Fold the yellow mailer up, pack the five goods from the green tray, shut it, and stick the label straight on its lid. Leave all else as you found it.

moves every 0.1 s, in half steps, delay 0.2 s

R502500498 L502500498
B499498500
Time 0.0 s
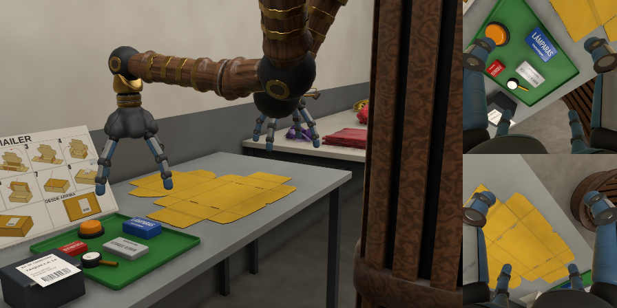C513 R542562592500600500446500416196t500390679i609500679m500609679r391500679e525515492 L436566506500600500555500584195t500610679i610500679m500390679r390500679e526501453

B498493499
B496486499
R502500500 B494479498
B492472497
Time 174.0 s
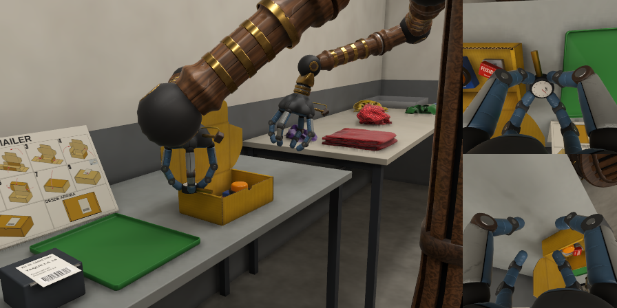C513 R548571624471595489446474420084t500448679i552500679m500552679r448500679e666472646 L471579534500600500511500401039t500531678i526500678m500473678r467499678e473517431

L563514593e509508598
L542550570e518516568
L519582542e524524535
L504566516
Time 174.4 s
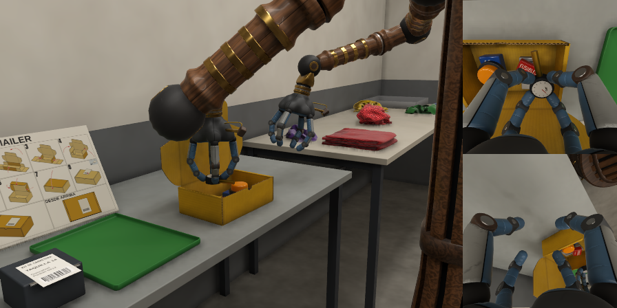C513 R548571624471595489446474420084t500448679i552500679m500552679r448500679e666472646 L486581556500600499511499401039t500531678i526500678m500473678r467499678e473519454

L498534500i480499489
L498516496
L500508498
L500504498
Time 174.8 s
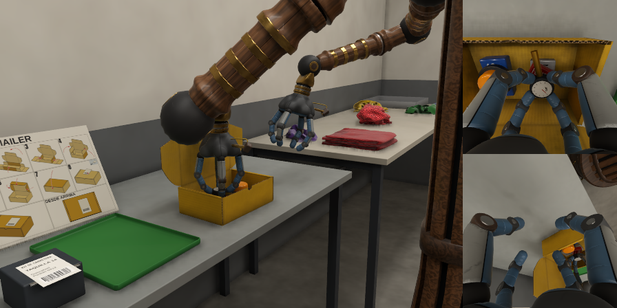C513 R548571624471595489446474420084t500448679i552500679m500552679r448500679e666472646 L489594562500600499511499401039t500531678i526500678m500473678r467499678e477523459

hold
hold
hold
hold
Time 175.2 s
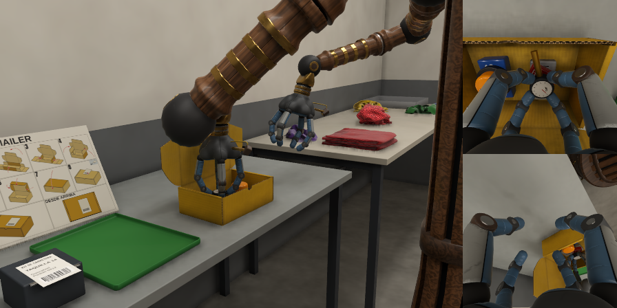C513 R548571624471595489446474420084t500448679i552500679m500552679r448500679e666472646 L489595562500600500511500401039t500531678i526500678m500473678r467499678e478524459

hold
L500500496
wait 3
Rt500495500i505500500m500505500r495500500 Lt500493497i490499496m500510496r512500496
Rt500490500i510500500m500510500r490500500 Lt500499500i499500500m500501500r501500500
L500498498t500501500i501500500m500499500r499500500
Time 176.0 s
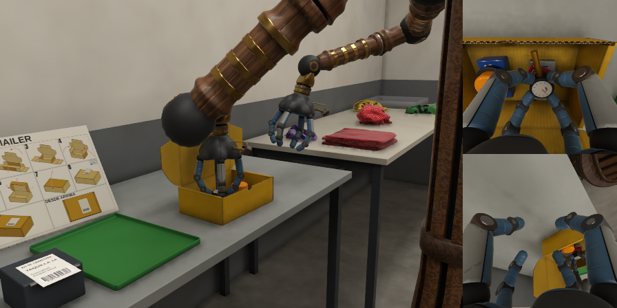C513 R548571624471595489446474420084t500448679i552500679m500552679r448500679e666472646 L488595562500600500511500401039t500531678i526500678m500472678r467499678e478524458

Lt500502499i501500499m500499499r499500499
Lt500502499i502500499m500499499r498500499
Lt500502500i502500500m500498500r498500500
Lt500508500i513500500m500489500r492500500
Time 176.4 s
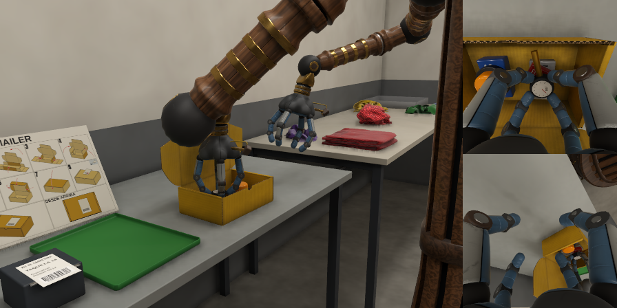C513 R548571624471595489446474420103t500439679i561500679m500561679r439500679e666472646 L488595562500600500511500401044t500534678i528500678m500470678r464499679e477524458

Lt500514501i518500501m500483501r487501501
Lt500517500i521500500m500480500r483501500
Lt500518500i520500500m500480500r482500500
Lt500514500i516500500m500484500r485500500
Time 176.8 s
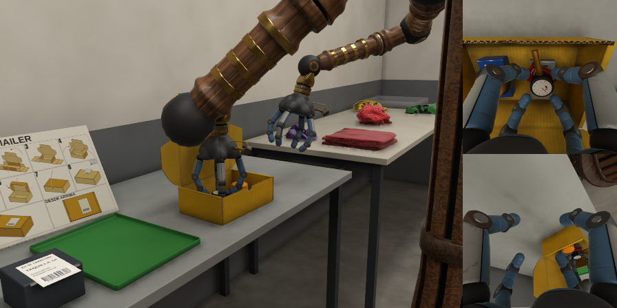C513 R548571624471595489446474420103t500438679i561500679m500561679r439500679e666472646 L488595562500600500511500401067t500545679i542500679m500458679r455500679e477524458

Lr492500500
Li505500500m500495500
hold
hold
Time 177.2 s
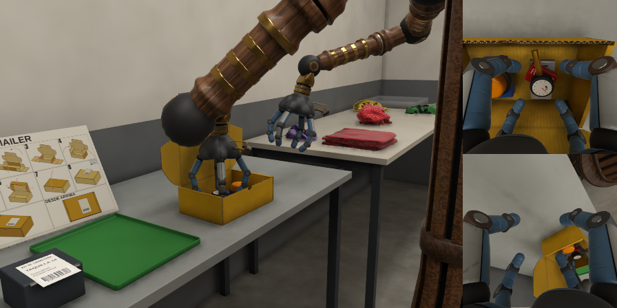C513 R548571624471595489446474420103t500438679i561500679m500561679r439500679e666472646 L488595562500600500511500401102t500562679i560500679m500440679r439500679e477524458

L500498498
L502474496
L505432493
L497414478e477472489
L481422454
L464442434
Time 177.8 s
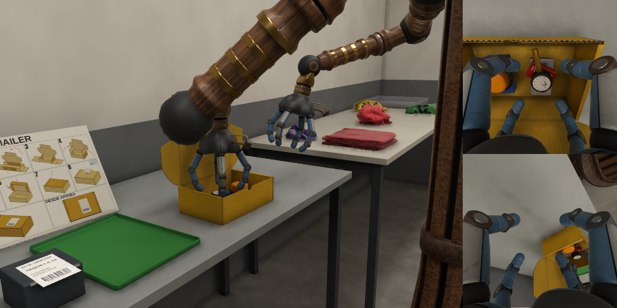C513 R548571624471595489446474420103t500438679i561500679m500561679r439500679e666472646 L488588562500600500511500401103t500562679i561500679m500439679r439500679e476522458

L455466421
L448478413e491488419
L445482412e491484419
L446482414e482464417
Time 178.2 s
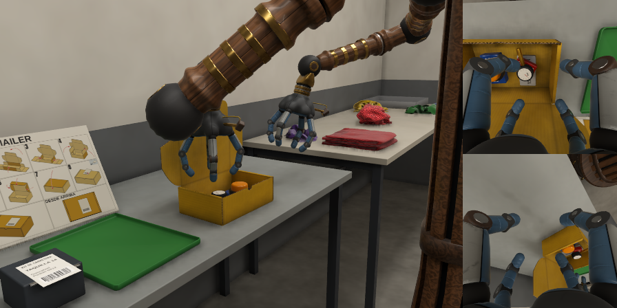C513 R548571624471595489446474420103t500438679i561500679m500561679r439500679e666472646 L481574549500600501511501401103t500562679i561500679m500439679r439500679e472518445

L446482414e476446416
R482484500498502498500 L437478413500502498500e486452413
R448456500494506497500 L424472416505508495500e502464409
R424438501489512495500 L417458441513516492500
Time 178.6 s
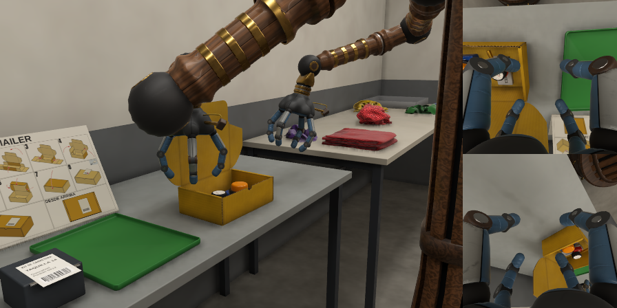C513 R548570624471595489446474420103t500438679i561500679m500561679r439500679e666472646 L469570530500600501510501401103t500562679i561500679m500439679r439500679e469511426

R416434502485516496500e422476523 L421442481519524490500
R416434502483518494500 L439430527521528490500
R418434504481518494500 L463428565521528491500
R418436506481518494500 L478430587523528491500
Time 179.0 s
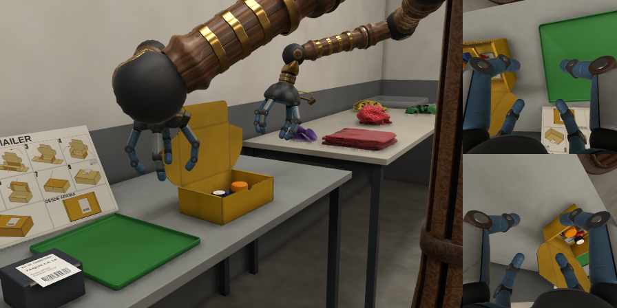C513 R533558624473595484439470427103t500438679i561500679m500561679r439500679e652468651 L452561518506599510499510401103t500562679i561500679m500439679r439500679e469503410

R418438506481518496500e422486507 L479432593523528489500e469474562
R413450510483518496500e420490503 L471444594523526489500e470472572
R408468521485516496500e411500498 L457464598521522491500e473478584
R428486520488510497500e433506496 L461482577515514494500
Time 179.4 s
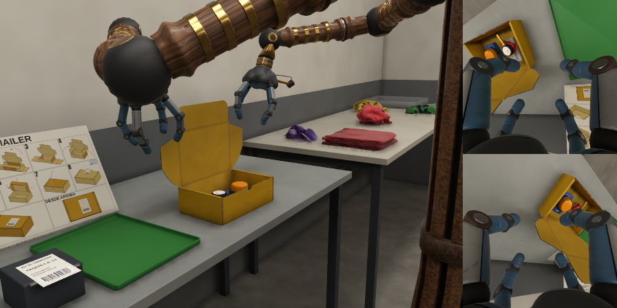C513 R514544625475593474428464441104t500438679i561500679m500561679r438500679e635464653 L445544536518595524478528406103t500562679i561500679m500439679r439500679e461496421

R469496510 L484494536508506499500
R498498500500502502500
hold
L502502496
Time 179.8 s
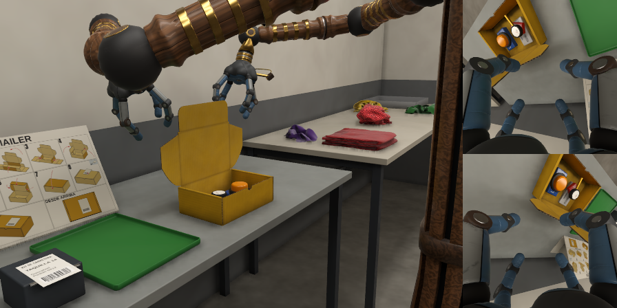C513 R499540628476591467422462451104t500438679i561500679m500561679r438500679e620464653 L438539553526591531468538413103t500562679i561500679m500439679r439500679e457493435

R500502500
hold
R500500500 L500502500
R500500500 L502502500
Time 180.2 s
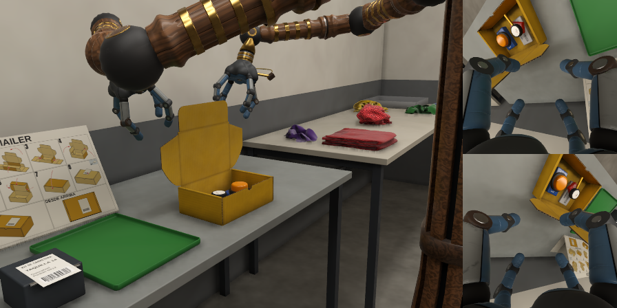C513 R499539628475591468422461451104t500438679i561500679m500561679r438500679e621464653 L438539552525591532469539413103t500562679i561500679m500439679r439500679e458493434

L502502500
hold
hold
R485518478 L516516518
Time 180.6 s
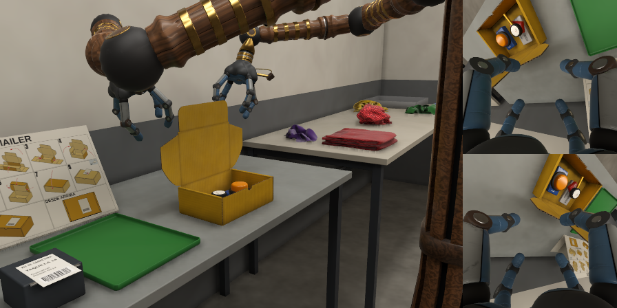C513 R499539628475591468422461451104t500438679i561500679m500561679r438500679e620464653 L438540552525591532469539413103t500562679i561500679m500439679r439500679e458493434

R467534458 L533534538
R462540454 L535540544
R467536460e461516490 L533536538
R471534459e463512490 L534534536
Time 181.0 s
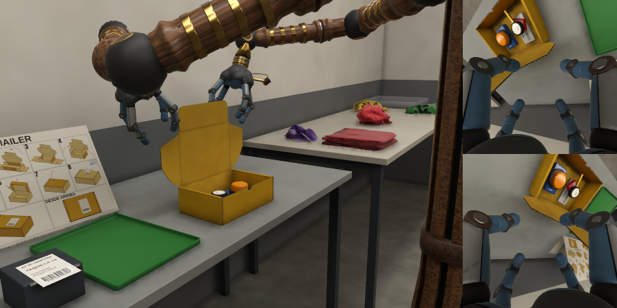C513 R494544623475591468422461451104t500438679i561500679m500561679r438500679e616467652 L442545558526591532469539413103t500562679i561500679m500439679r439500679e458496438

R476532465500504500500 L530532535500496498500
R485522490493528493500 L506522519495472491500
R496510515484554486500 L486512500490446481500e504510500
R514504516478564484500e527504505 L488504481489436475500
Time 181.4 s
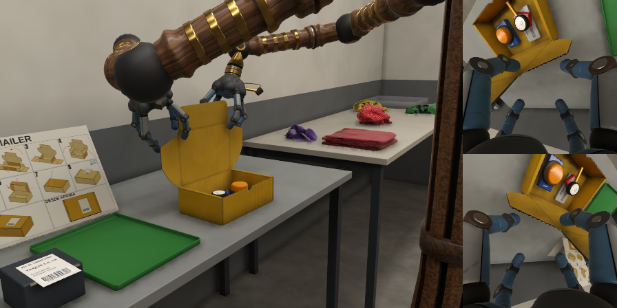C513 R487552615475591468419462455104t500438679i561500679m500561679r438500679e608471650 L448552566526591532473538412103t500562679i561500679m500439679r439500679e460499444

R529502505476564487500 L501502472491436475500
R531502490476564487500 L515502472491436475500
R526504483474562487500i498502500 L524504477493438473500i498497500
R517504476477554489500t500499499i498503500e532514500 L529504487495446472500e527538475
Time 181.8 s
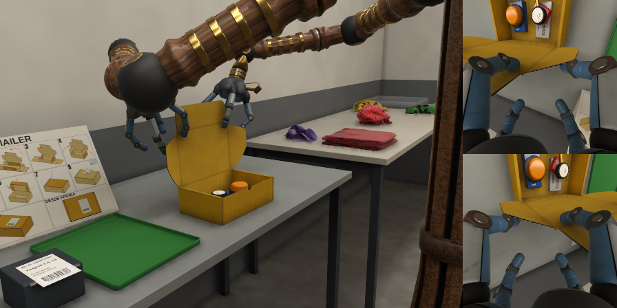C513 R491553618470589467405469504103t500439679i563498679m500561679r438500679e613472650 L446553563526589537525531408103t500562679i563502679m500439679r439500679e462504440

R508504469477544493500e522514499 L532506498497456476500i499496500e524532483
R496502462482532498500i499504500 L534504512502470482500t500500501i499497500
R488502463486520502500 L535502520505480487500
R491502475492510503500 L524500515503490494500
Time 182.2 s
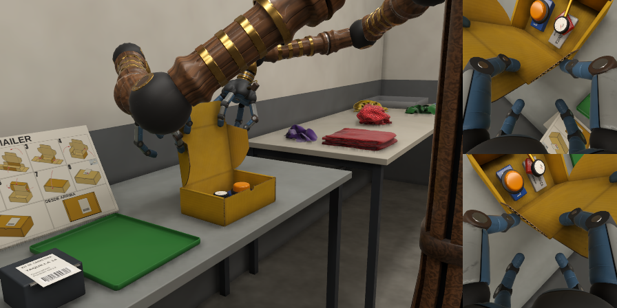C513 R493554612463586464412480544103t500439678i561499679m500561679r438500679e621476651 L452554561527586544562520424103t500561678i561501679m500439679r439500679e468512434

Lt500501500i500498500
R500500498t500499501i501501500
Li501499500
hold
R504498504500498500500t500502500i497500500m500497500r503500500 L497498494502502500500t500497500i497500500m500502500r503500500
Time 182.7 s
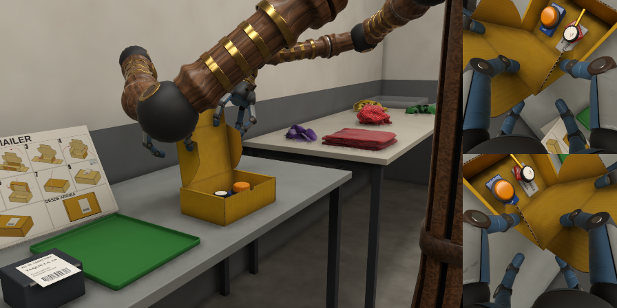C513 R491554608459583463416481551104t500438679i561501679m500561679r438500679e622479650 L456554564528584547567518428103t500562679i561499679m500439679r439500679e471516434

R523482526500480502500t500508500i495499500m500495500r505500500 L481482472502518500500t500495500i495501500m500505500r505500500
R542468551498462504500t500510500m500495500r505500500 L460468448504536500500r505500500
R541474574498454504500t500505500i495499500m500495500r505500500e506496501 L437474445506546499500t500494500i495501500m500505500r505500500
R530496583498452504500t500504500i495500500m500495500r505500500e482500498 L426494452504548500500t500494500i495500500m500505500r505500500
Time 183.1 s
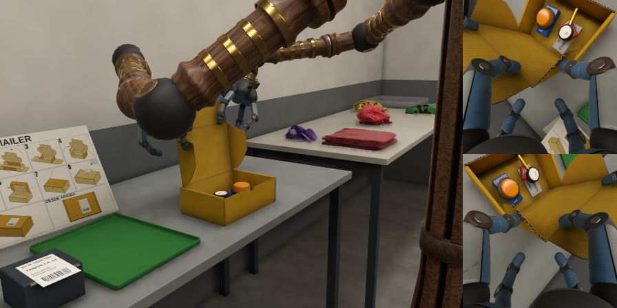C513 R495551612463583459411480541096t500443679i558500679m500558679r442500679e623479650 L453551559532583545560519422097t500558679i558499679m500441679r442500679e470515434

R518528572498452504500t500505499i494500499m500494499r506500499e459512493 L434528465504548500500i495500500m500504500r505500500
R512560551500456504500t500515496i481500495m500481495r519500495 L453560477504544502500t500496499i495500499m500505499r506500499
R507580525500470502500t500499500i499500500m500499500r501500500 L476580487502530502500t500490497i487500496m500513497r514500496
R506584501500484502500t500495501 L499582492502514502500t500501500i500500501m500501500r499500500e507514525
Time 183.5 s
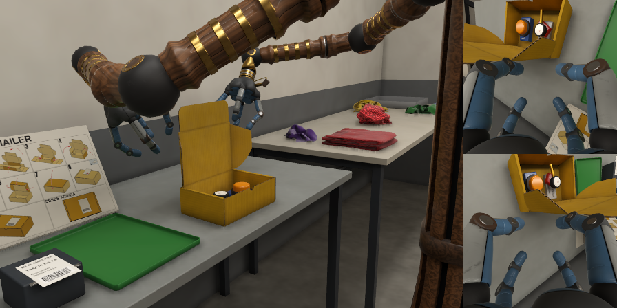C513 R501554628476581447403477507082t500450678i552500678m500552678r448500678e621480650 L439554550547581534528523407085t500552679i552500679m500447679r447500679e463505438

R519556472495496513500 L531556488514502498500t500503501i504500501r496500501e527542477
R530524450489506525500r497500501 L556524481525494493500i506500502e551568438
R523508439484508532500 L565508490533492490500e564578440
R505508439478508533500 L559510509537492488500e566576464
